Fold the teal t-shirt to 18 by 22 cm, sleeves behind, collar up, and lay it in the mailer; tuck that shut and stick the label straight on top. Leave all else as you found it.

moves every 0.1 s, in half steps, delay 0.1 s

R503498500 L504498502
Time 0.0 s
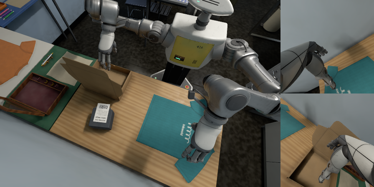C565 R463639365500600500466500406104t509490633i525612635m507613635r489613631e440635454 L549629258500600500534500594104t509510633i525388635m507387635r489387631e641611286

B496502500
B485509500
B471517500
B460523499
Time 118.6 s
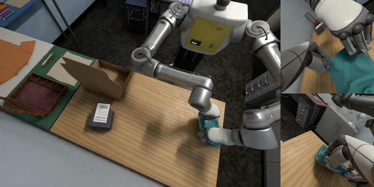C565 R592671296502600499598498481001t518546632i525564636m508564636r488558632e505632360 L587672267498600500598502482001t518454633i526437637m507436637r489445632e685631307

R499474506497502500500t505538477 L498472504497502500500t505460476
R499470506t505538477 L498468504496502501500t505460476
R499470506496502501500t505538477 L498468504496502501500t505460476
R501466504t505538477 L498466504t505460476
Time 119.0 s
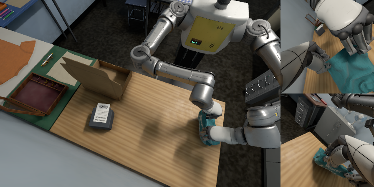C565 R592665296502600497598498480001t518546632i525564636m508564636r488558632e504628361 L587666267497600497598502481001t518454633i526437637m507436637r489445632e685627307

R499464506496500501500t505538477 L499464506496502501500t505460476
R499464506t505538477 L499464506t505460476
R499464506496502501500t505538477 L497462505496502501500t505460476
R499464506t505538477 L495464507t505460476
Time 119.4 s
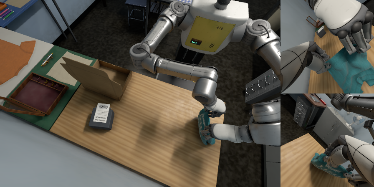C565 R592658296501600494598498480001t518546632i525564636m508564636r488558632e504624361 L587658268497600495598502479001t518454633i526437637m507436637r489445632e685624307

R499466508496502501500t505538477 L496466508496502501500t505460476
R499468508496502501500t505538477 L496466508496502501500t505460476
R499466508496502501500t505538477 L495466509496502501500t505460476
R496466511496502501500t505538477 L493468511494502502500t505460476
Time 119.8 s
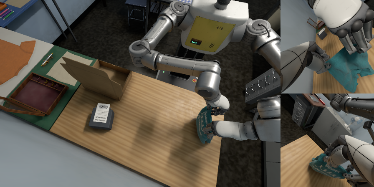C565 R592651297500600491598498478001t518546632i525564636m508564636r488558632e503620361 L586651269496600492598502478001t518454633i526437637m507436637r489445632e685621307

R494468512494504502500t505538477 L490468513494502502500t505460476
R491468515494504502500t505538477e489478512 L487466516494504502500t505460476
R489466519494502502500t505538477e487476513 L485466517494504502500t505460476e487484497
R485466520494502502500t505538477 L485468520496504501500t505460476
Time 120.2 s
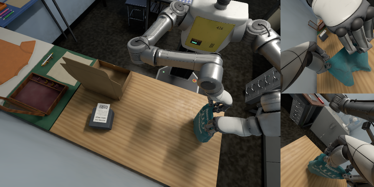C565 R591645299499599487597498476001t518546632i525564636m508564636r488558632e501616363 L584645271494599488597503476001t518454633i526437637m507436637r489445632e685619307

R485466520493504501500t505538477 L482464522493504501500t505460476
R485472523496504501500t505538477 L480472523493504501500t505460476
R483472524496504501500t505538477 L479472522494502502500t505460476
R483472524494502502500t505538477 L479474525494502502500t505460476
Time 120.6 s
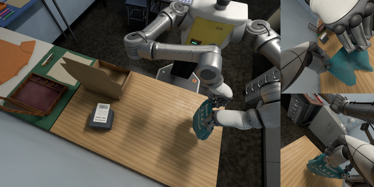C565 R587638303497598483596498473001t518546632i525564636m508564636r488558632e496611367 L579638275493598483596502473001t518454633i526437637m507436637r489445632e683614307

R482474522494502502500t505538477 L479474525494504502500t505460476
R480476523494504502500t505538477 L478476523494504502500t505460476
R480480523496504501500t505538477 L478478523496504501500t505460476
R483482524496504501500t505538477 L479482525496504501500t505460476
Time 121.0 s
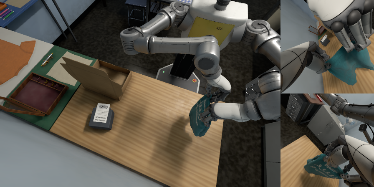C565 R583633307495597478596498471001t518546632i525563636m508564636r488558632e492609372 L575633279491597480596503471001t518454633i526437637m507436637r489445632e680612307

R482484522496504501500t505538477 L479484525494504502500t505460476
R482486522496502501500t505538477 L479486522494504502500t505460476
R482486522497502503500t505538477 L478486523t505460476
R482486522497504503500t505538477 L476486524497502503500t505460476
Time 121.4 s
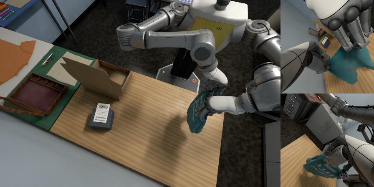C565 R579630311494597475595498469001t518546632i525563636m508564636r488557632e488607375 L571630283490597477595502468001t518454633i526437637m507436637r489445632e678611307

R479486522496504501500t505538477 L476486524494504502500t505460476
R479488525496504501500t505538477 L476488524496504501500t505460476
R479488525497504503500t505538477 L475488523497504503500t505460476
R478488523497504503500t505538477 L475488523497504503500t505460476
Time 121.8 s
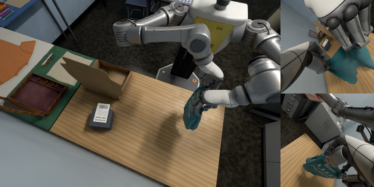C565 R575628316493596473594498467001t518546632i525563636m508564636r488557632e484606380 L565628288488596474594502466001t518454633i526437637m507436637r489445632e674609306

R479490522497502503500t505538477 L476490524496504501500t505460476
R481492521497502503500t505538477 L478492523496502501500t505460476e480490501
R482494522497502503500t505538477 L478494520496502501500t505460476
R482494519497504500500t505538477r500498500 L481494518497502503500t505460476
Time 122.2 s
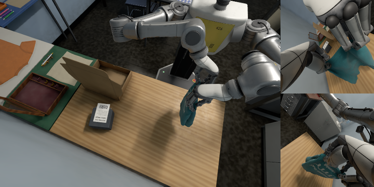C565 R570626320490595470594498465001t518546632i525563636m508564636r488557632e480605385 L559626293487595472593502464001t518454633i526437637m507436637r489445632e670608306

R485494517497502500500t505538477e486498521 L484496518497502503500t505460476
R487496513498502501500t505538477i495472487e489494519 L486498514498502501500t505460476
R490498513498502501500t505538477 L487498513498502501500t505460476
R492498512498502501500t505538477 L489498512498502501500t505460476
